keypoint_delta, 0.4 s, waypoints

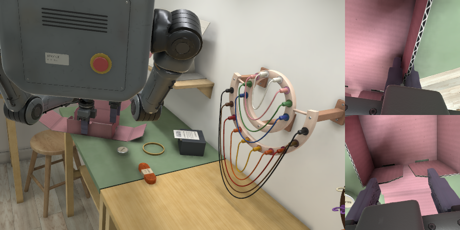R -195 634 1274, -2 100 -2, 4 2 100, 77. L -321 696 1214, -4 100 0, -6 0 -100, 7. Base. Camera 722, 6 42 91, 99 -13 0

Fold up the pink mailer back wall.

R503510504501500536501500460 L500500501502500507500500493 B500500500
